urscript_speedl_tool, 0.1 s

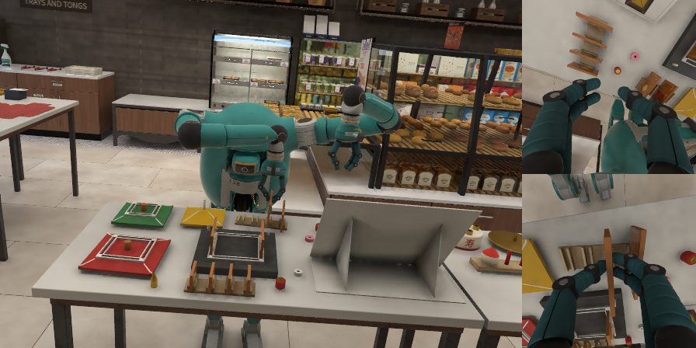R 85 579 1449, -1 100 0, 100 0 -9, 3, tips 0 -10 145, 12 10 147, -12 10 146. L 313 415 1379, 0 100 0, -95 0 -32, 24, tips 0 21 145, 12 -20 147, -12 -20 147. Base. Camera 678, 3 32 95, 100 -8 0

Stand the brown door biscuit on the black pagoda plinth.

speedl(in_tool([-0.051, -0.016, -0.030, -0.04, 0.00, 0.57]), a=5) # right
rq_move(255) # right
set_thumb([0.000, 0.000, 0.000]) # right
set_index([0.000, 0.000, 0.000]) # right
set_middle([0.000, 0.000, 0.000]) # right
speedl(in_tool([0.000, 0.000, 0.000, 0.00, 0.00, 0.00]), a=5) # left
rq_move(205) # left
set_thumb([0.000, 0.000, 0.000]) # left
set_index([0.000, 0.000, 0.000]) # left
set_middle([0.000, 0.000, 0.000]) # left
set_base([0.000, 0.000, 0.00])
